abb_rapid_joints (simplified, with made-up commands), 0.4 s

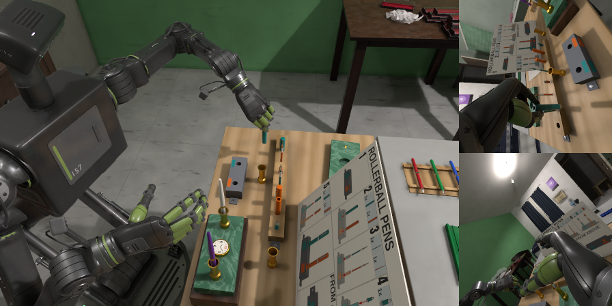R joints 24 23 -1 130 -105 53 -118, 426 -76 289, -1 100 0, 97 1 24, 96, tips 15 -12 123, 21 106 124, 4 106 125, -13 107 122, -28 104 102. L joints 102 88 -95 124 74 -52 -17, 453 357 130, 39 34 -85, -66 75 -1, 3, tips 15 -33 124, 16 -58 126, 6 -44 69, -10 -40 62, -21 -40 56. Torso joints 291. Camera 726 -404 801, -34 64 -69, 91 42 -5
T_ROB_R: MoveAbsJ [23.7,23.4,-0.8,129.7,-104.7,52.7,-118.0], v10, fine, tool0;
T_ROB_R: g_MoveTo 96.0;
T_ROB_R: Set_thumb [14.9,-12.0,123.1];
T_ROB_R: Set_index [21.1,105.6,124.2];
T_ROB_R: Set_middle [3.9,106.3,125.3];
T_ROB_R: Set_ring [-12.6,106.7,121.6];
T_ROB_R: Set_little [-28.1,104.3,102.2];
T_ROB_L: MoveAbsJ [102.3,87.9,-95.0,124.3,74.1,-52.5,-16.9], v10, fine, tool0;
T_ROB_L: g_MoveTo 2.8;
T_ROB_L: Set_thumb [15.1,-33.2,124.3];
T_ROB_L: Set_index [16.1,-58.0,126.0];
T_ROB_L: Set_middle [6.4,-43.9,69.4];
T_ROB_L: Set_ring [-9.5,-40.4,62.1];
T_ROB_L: Set_little [-21.2,-39.8,56.0];
Set_torso [291.3];

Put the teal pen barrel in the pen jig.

T_ROB_R: MoveAbsJ [23.7,23.4,-0.9,129.7,-104.7,52.7,-118.0], v10, fine, tool0;
T_ROB_L: MoveAbsJ [100.1,88.6,-93.7,133.8,80.6,-48.8,-25.2], v300, fine, tool0;
T_ROB_L: g_MoveTo 0.0;
T_ROB_L: Set_thumb [16.0,-38.1,123.4];
T_ROB_L: Set_index [16.8,-53.4,124.7];
T_ROB_L: Set_middle [6.3,-43.9,69.9];
T_ROB_L: Set_ring [-9.6,-39.9,62.7];
T_ROB_L: Set_little [-21.1,-39.2,56.6];
